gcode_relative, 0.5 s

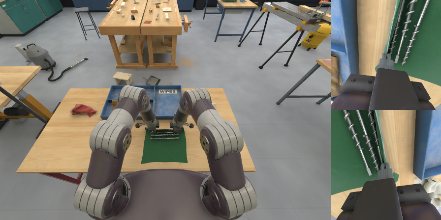R 484 -72 847, 21 6 -97, 98 1 22, 2. L 486 82 847, 21 -5 -98, -98 -1 -21, 2. Base. Head 0 52. Camera 19 0 1676, 61 0 -79, 0 -100 0

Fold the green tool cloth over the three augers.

T1 G91 G1 X-25.9 Y-0.3 Z0.8 A1.6 B-9.8 C0.5 S0.0
T2 G91 G1 X-26.2 Y-0.2 Z0.7 A-1.7 B-9.7 C0.0 S0.0
